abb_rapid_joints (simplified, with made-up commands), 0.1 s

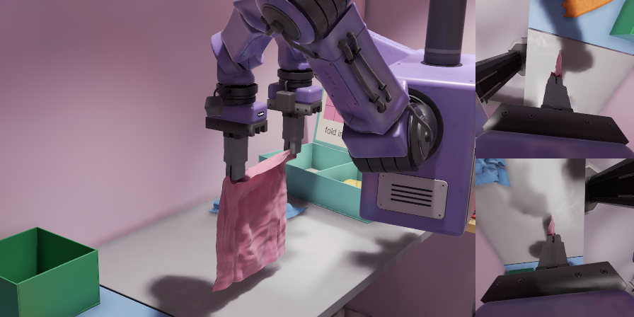R joints 106 23 95 120 -35 -113 53, 315 2 267, 0 0 -100, -99 13 0, 3. L joints 170 45 29 136 -25 -80 -21, 341 198 267, 0 0 -100, 99 -13 0, 1. Torso joints 759. Base. Camera -162 1193 625, 43 -86 -29, -89 -45 2
T_ROB_R: MoveAbsJ [105.6,23.0,95.3,120.4,-34.8,-112.7,53.0], v10, fine, tool0;
T_ROB_R: g_MoveTo 2.7;
T_ROB_L: MoveAbsJ [169.8,44.7,29.0,135.7,-25.1,-80.5,-21.2], v10, fine, tool0;
T_ROB_L: g_MoveTo 1.4;
Set_torso [759.4];
Set_base [0.0,0.0,0.0];

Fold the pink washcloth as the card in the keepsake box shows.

T_ROB_R: MoveAbsJ [105.5,25.0,95.4,122.0,-34.6,-113.0,52.7], v80, fine, tool0;
T_ROB_R: g_MoveTo 4.1;
T_ROB_L: MoveAbsJ [168.3,43.4,31.2,135.4,-24.7,-79.7,-20.1], v100, fine, tool0;
T_ROB_L: g_MoveTo 0.0;
